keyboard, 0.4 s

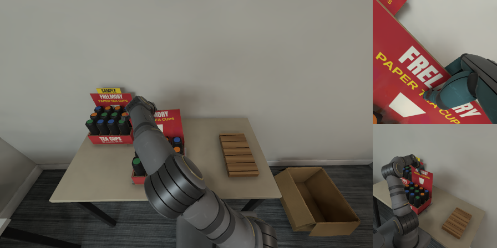R -154 490 523, 9 99 15, 2 -15 99, 0, tips 13 33 103, 18 42 105, 4 44 105. Base. Camera 1541, 0 71 70, 100 0 0

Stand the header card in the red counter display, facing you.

> a5 f2 s1 thumb 1 0 0 index 0 -2 -2
